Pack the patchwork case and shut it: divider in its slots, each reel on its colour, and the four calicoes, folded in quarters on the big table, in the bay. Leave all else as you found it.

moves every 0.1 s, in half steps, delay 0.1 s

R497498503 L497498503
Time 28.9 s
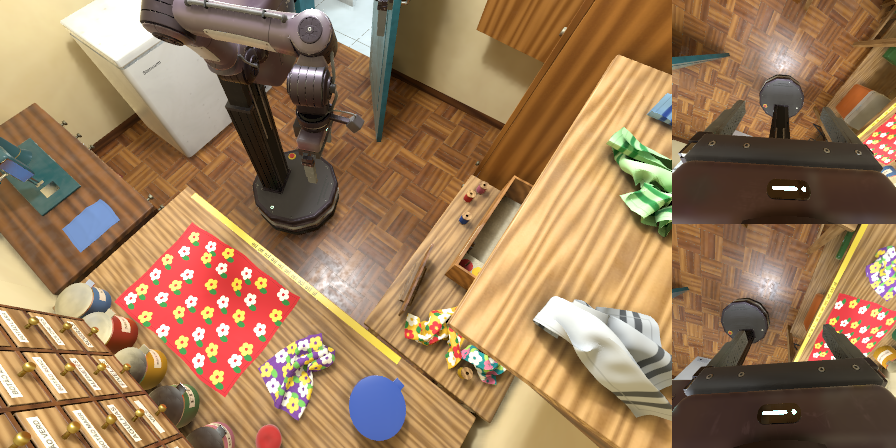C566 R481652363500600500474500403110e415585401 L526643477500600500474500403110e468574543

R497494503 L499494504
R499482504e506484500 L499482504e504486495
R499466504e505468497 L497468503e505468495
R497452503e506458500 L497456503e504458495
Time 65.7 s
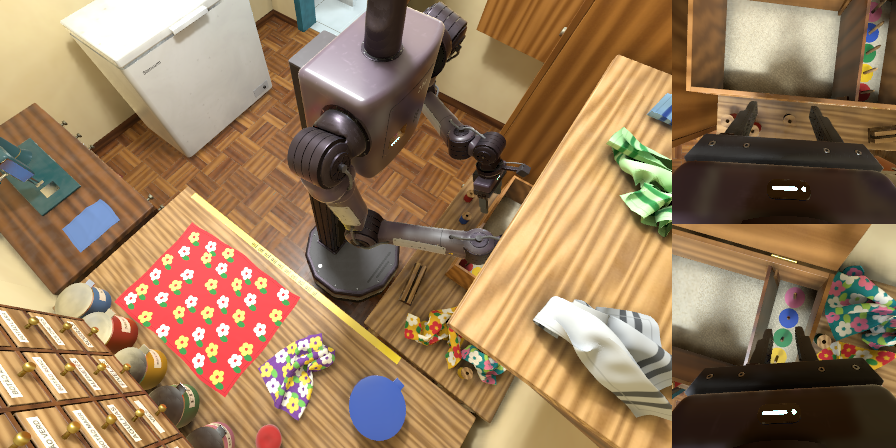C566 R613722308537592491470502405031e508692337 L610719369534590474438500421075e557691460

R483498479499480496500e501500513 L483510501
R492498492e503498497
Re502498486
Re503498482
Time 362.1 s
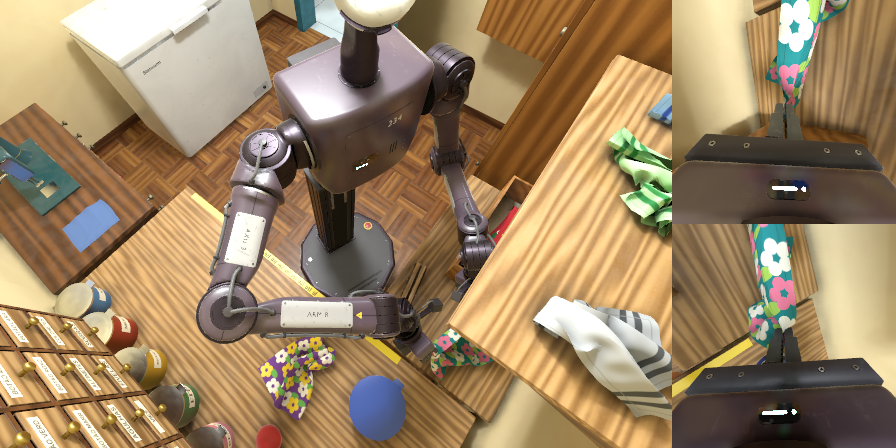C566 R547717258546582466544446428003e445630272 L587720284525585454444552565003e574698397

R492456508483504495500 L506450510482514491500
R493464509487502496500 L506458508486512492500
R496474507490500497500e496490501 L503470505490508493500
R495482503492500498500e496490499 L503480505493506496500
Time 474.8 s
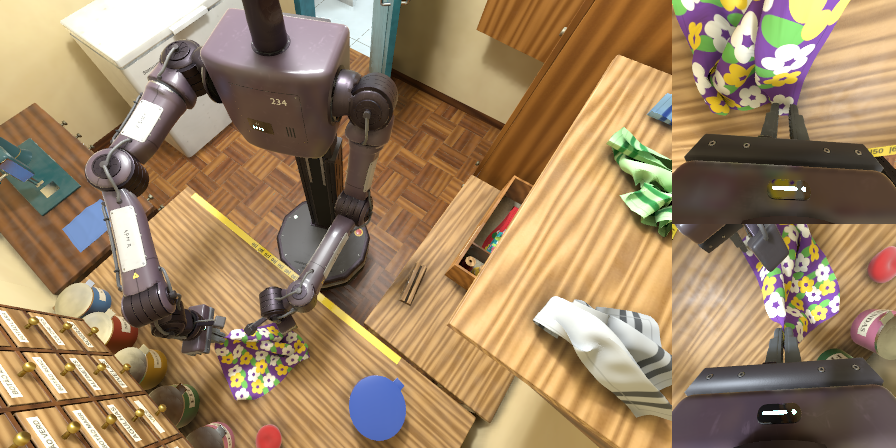C566 R409722268520597488510486402002e375633345 L448752283498600492446506584014e502695355

L497494510497500497507
L497494510
L498496508498500499503
L498496508498500499500
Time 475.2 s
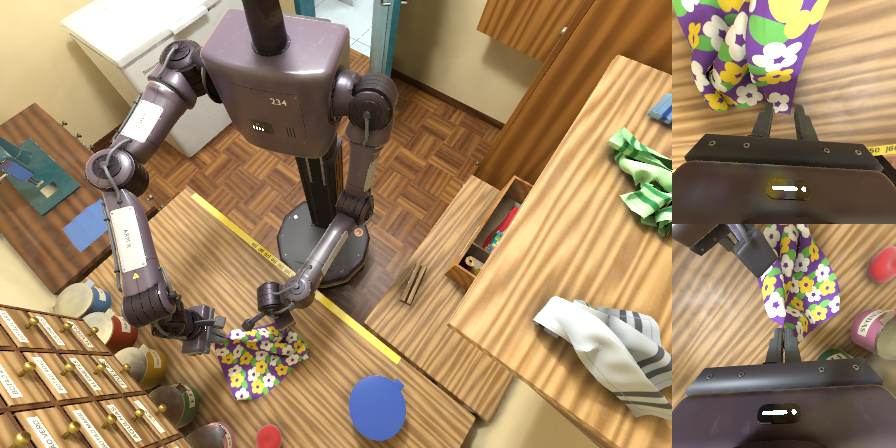C566 R409722268520597488510486402002e375633345 L447751284499599489446509584030e503695357

hold
hold
hold
L499506502498500499500
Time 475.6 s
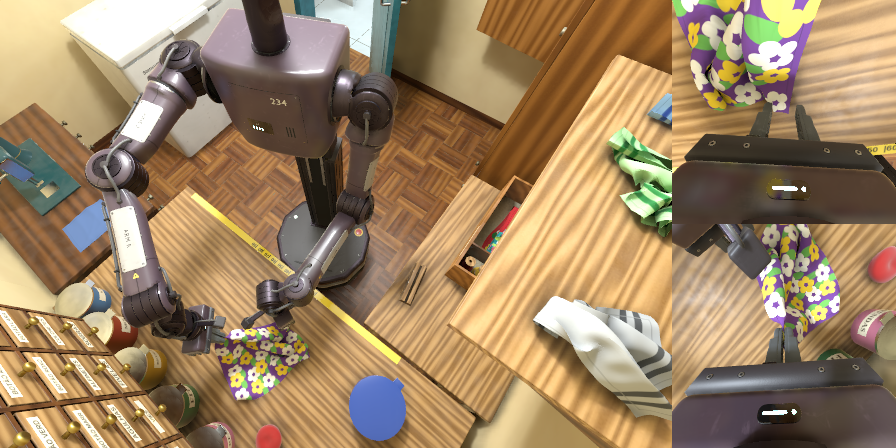C566 R409722268520597488510486402002e375633345 L447750285500599488446510583033e503695357

L499514504498498499500
L501518502
L501514502498498499500
L501506502
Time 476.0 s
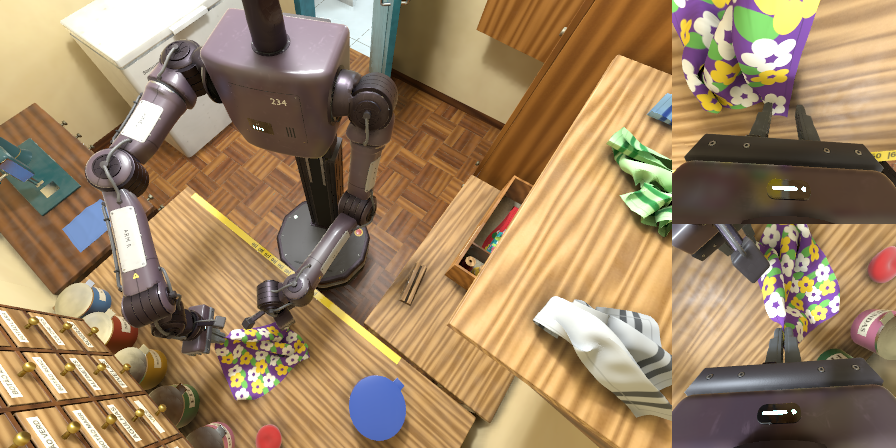C566 R409722268520597488510486402002e375633345 L447754285500599488445511583033e505695356

hold
hold
L501500502
L501502502
L501504502
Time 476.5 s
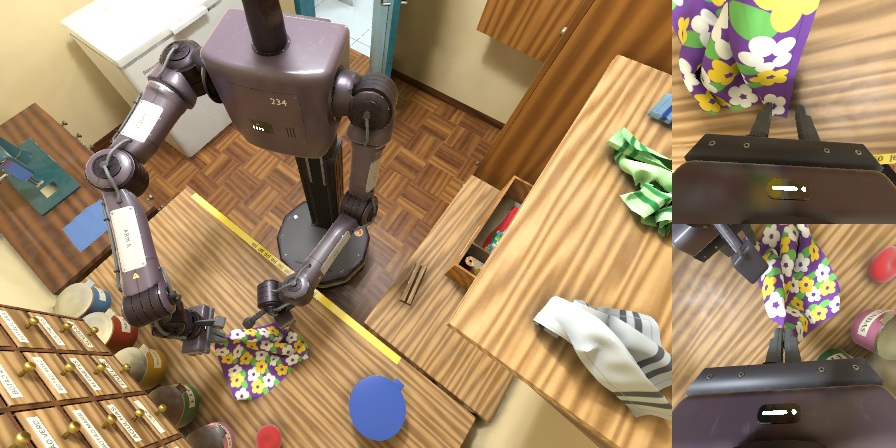C566 R409722268520597488510486402002e375633345 L446754285501599487445511583033e506695356

L502504501
L501506502
hold
hold
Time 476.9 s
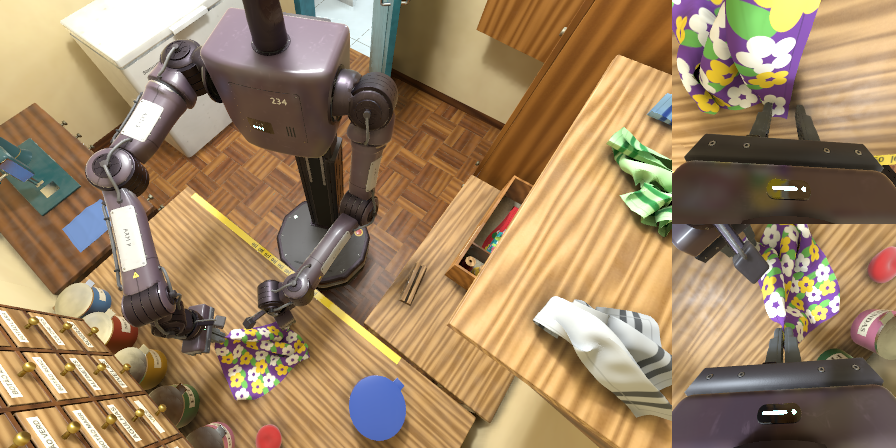C566 R409722268520597488510486402002e375633345 L446755285500599487445511583033e506695355

L502506501500500500500
L502506501500500500492
L502504499
L505504495498500499483
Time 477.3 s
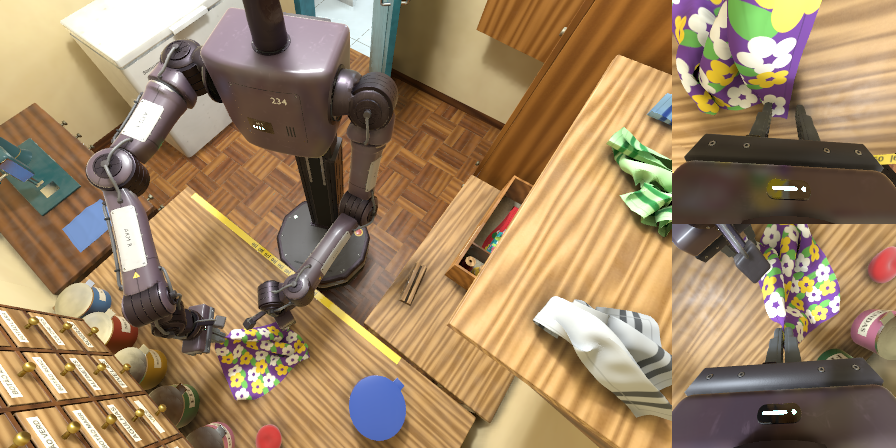C566 R409722268520597488510486402002e375634345 L446755285500599488445510583033e505695355

L508502492
L509502490498500499492
L509502490
L507502491498500501495
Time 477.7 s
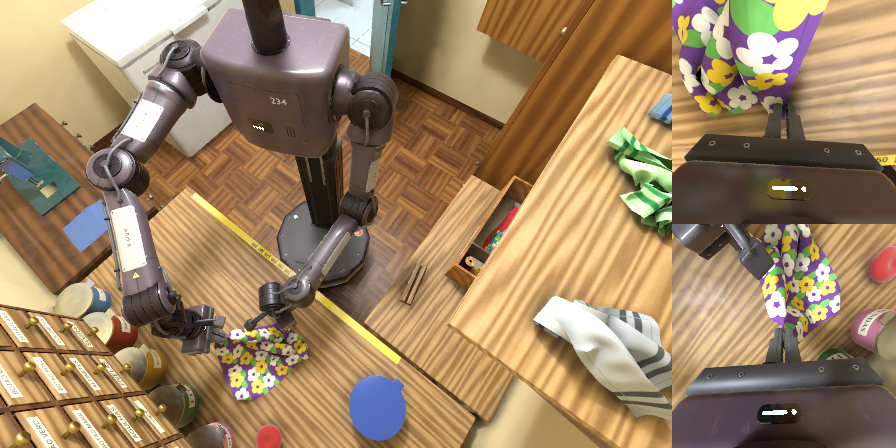C566 R409722268520597488510486402002e375634345 L447755284500599488445511583007e506695355

L507502491
L505502495500500500500
L504504499
hold
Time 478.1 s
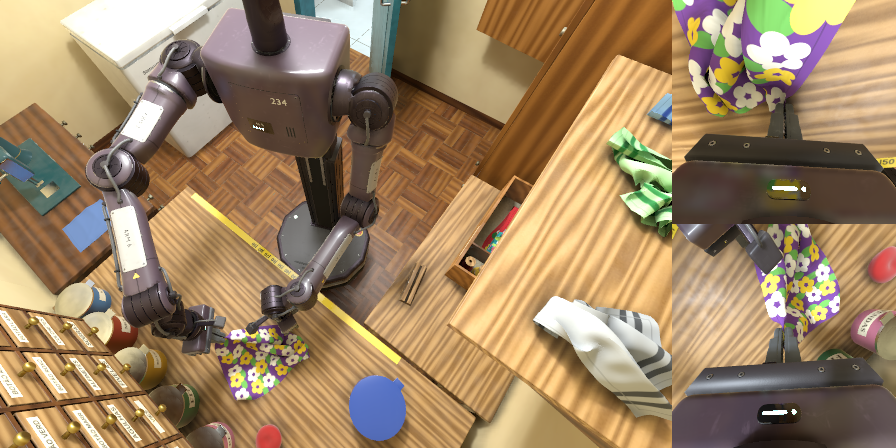C566 R409722268520597488510486402002e375633345 L449755282500599487445511583002e506694354

hold
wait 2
R503494505498502501500 L503496503497504497500
R504488509494504500500 L506486502493508496500
R506482514490504499500 L510470501489512495500
